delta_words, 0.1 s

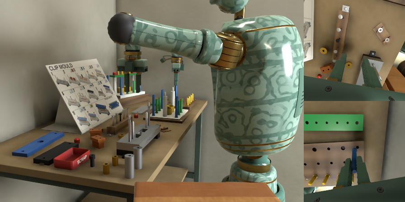R 144 267 1813, 0 100 0, 14 0 99, 11. L -75 208 1229, 0 100 0, 95 1 -31, 34. Base. Camera 1198, 0 20 98, 100 -1 0

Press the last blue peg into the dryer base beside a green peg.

R right 3 up 4 near 43 tipaway 0 close 11 L right 0 B500500500
